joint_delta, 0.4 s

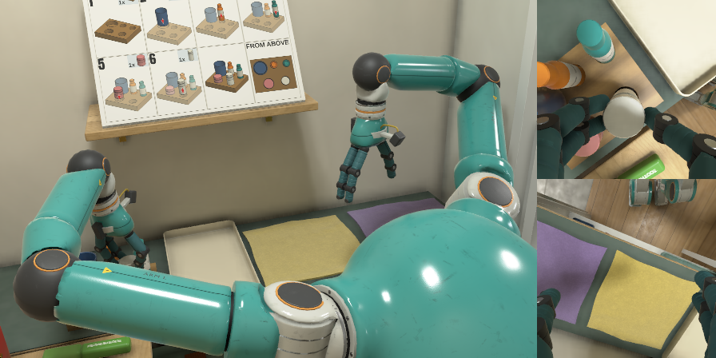R joints 152 85 -73 128 134 -101 -8, 323 -184 223, 0 0 -100, 0 100 0, 126, tips 0 -75 146, 12 74 147, -12 74 147. L joints 125 81 -79 91 -70 85 -117, 577 259 113, 8 -20 -98, -91 -42 1, 31, tips 0 24 146, 12 -24 147, -12 -25 147. Torso joints 318. Base. Camera -331 599 703, 71 -56 -42, -64 -77 -6

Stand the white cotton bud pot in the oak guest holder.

L489500499506495488501485t500489497i500509498m500509498
